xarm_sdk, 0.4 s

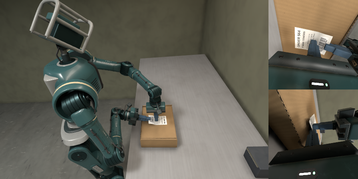R 389 -84 86, 91 -32 -26, 25 -8 97, 0. L 437 -98 84, 1 1 -100, -94 34 -1, 0. Base. Camera 191 -812 828, 15 82 -56, 96 -25 -11
right.set_servo_cartesian([389.5, -84.1, 85.7, 105.1, 0.6, 70.9])
right.set_gripper_position(1)
left.set_servo_cartesian([437.1, -98.4, 83.9, -179.4, 0.6, -110.0])
left.set_gripper_position(0)
base.move(0.0, 0.0, 0.0)

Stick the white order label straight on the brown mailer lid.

right.set_servo_cartesian([389.3, -84.0, 85.5, 105.0, 0.7, 70.9])
right.set_gripper_position(0)
left.set_servo_cartesian([468.0, -109.3, 81.5, -179.4, 0.6, -110.0])
left.set_gripper_position(3)
